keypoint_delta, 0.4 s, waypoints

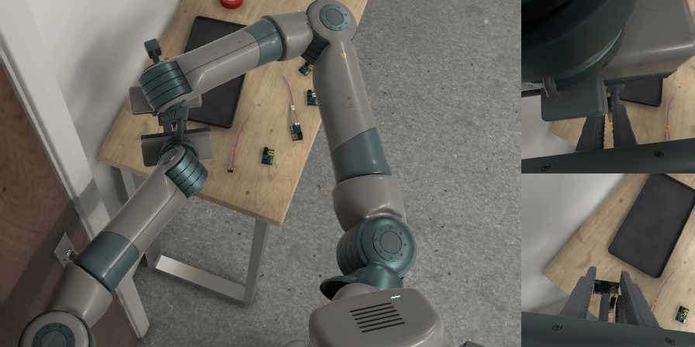R -120 1161 718, -7 91 40, 99 0 17, 39. L -103 1152 683, -13 63 76, 98 0 17, 11. Camera 1313, 6 89 44, 100 -7 0

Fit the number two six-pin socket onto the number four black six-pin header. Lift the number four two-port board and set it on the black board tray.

R500500500538500506462500493 L499503502490501498511501501
